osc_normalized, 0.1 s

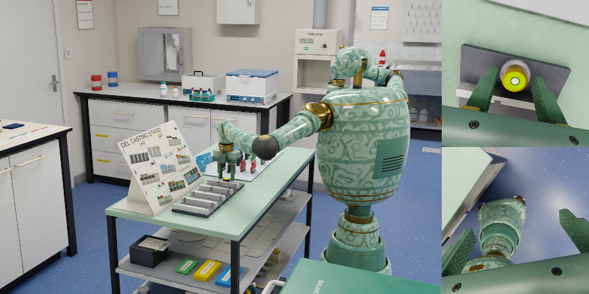R 409 -216 237, 0 0 -100, 0 -100 0, 110. L 268 531 40, 0 0 -100, -81 -59 0, 46. Base. Camera -1421 1541 741, 83 -48 -28, -50 -86 0

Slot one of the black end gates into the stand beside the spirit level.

[0.000, 0.000, 0.000, 0.000, 0.000, 0.000, -1.00, 0.028, -0.024, 0.085, 0.000, 0.000, 0.000, 0.17, 0.000, 0.000, 0.000]
